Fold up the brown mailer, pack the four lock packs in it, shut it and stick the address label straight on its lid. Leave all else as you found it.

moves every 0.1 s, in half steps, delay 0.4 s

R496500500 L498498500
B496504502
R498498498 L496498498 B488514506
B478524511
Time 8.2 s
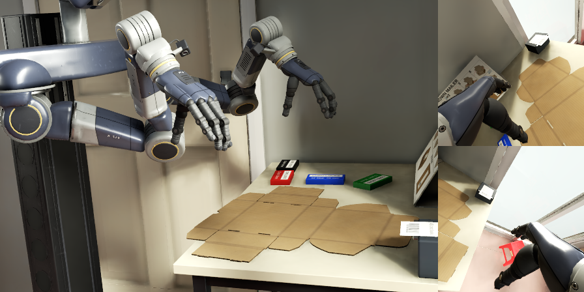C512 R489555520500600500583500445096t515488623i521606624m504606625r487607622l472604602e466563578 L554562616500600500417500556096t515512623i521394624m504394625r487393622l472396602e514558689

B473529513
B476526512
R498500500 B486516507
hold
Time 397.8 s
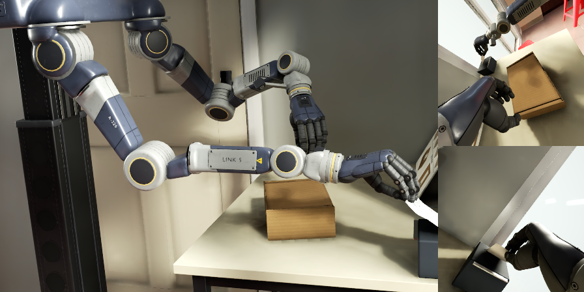C512 R587586516567571477567429477000t515540623i521551625m505552625r488549621l473550609e460573553 L550586614500600500488500599036t515478624i521427625m504427626r488427622l472425609e500562692

R453488568498492498500
R450498577499492496500
R447504579501492496500
R447504581501492496500
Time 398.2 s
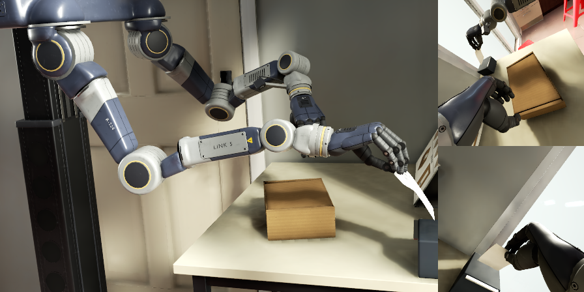C512 R582574521568570478567429478000t515540623i522551625m505552625r488548621l473550609e456575552 L550586614500600500488500599036t515478624i521427625m504427626r488427622l472425609e500562692

R447504581499490496500
R447504581499490496500
R449504579501492496500
R449504579501492496500
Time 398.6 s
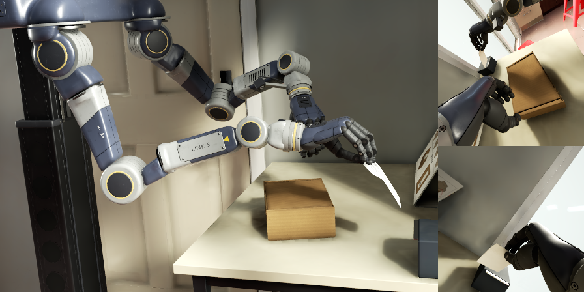C512 R571574538571568482566427483000t515540623i522551625m505552625r488548621l473550609e445582558 L550586614500600500488500599036t515478624i521427625m504427626r488427622l472425609e500562692

R447504581499490496500i499493497r500499500l500499500
R447502581499490496500
R447502581501492496500
R447504581501492496500
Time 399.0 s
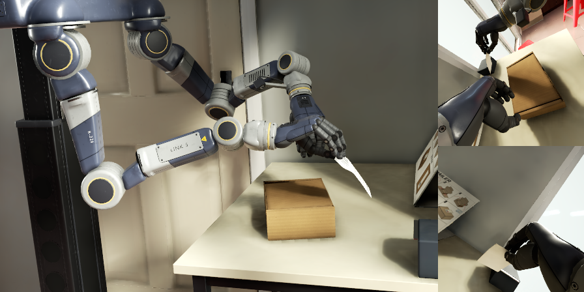C512 R560575556574566486565425487000t515540623i522551625m505552625r488548621l473550609e432586563 L550586614500600500488500599036t515478624i521427625m504427626r488427622l472425609e500562692

R449504581499492496500
R452504574499492496500
R469502544500494498500
R490500515
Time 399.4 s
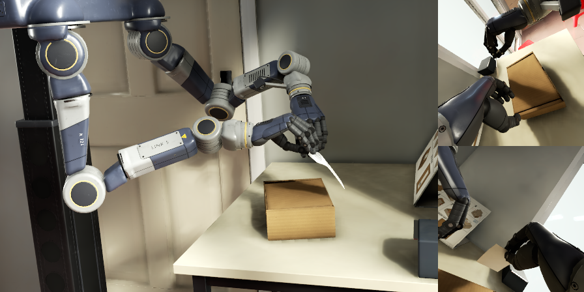C512 R548575575577563491563423492000t515540623i521551625m505552625r488547621l473549609e421587564 L550586614500600500488500599036t515478624i521427625m504427626r488427622l472425609e500562692

L498498498
hold
hold
hold
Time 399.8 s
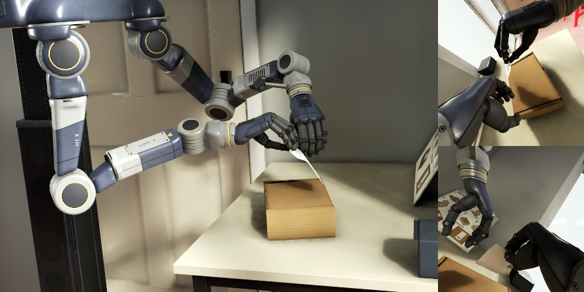C512 R540576587579562494561421496000t515540623i521551625m505552625r488547621l473549609e414587562 L550586614500600500488500599036t515478624i521427625m504427626r488427622l472425609e500562692

R498514498499500496500
R498530498499500492500
R498536498499500492500
R496536499499500492500t502507498r500499500
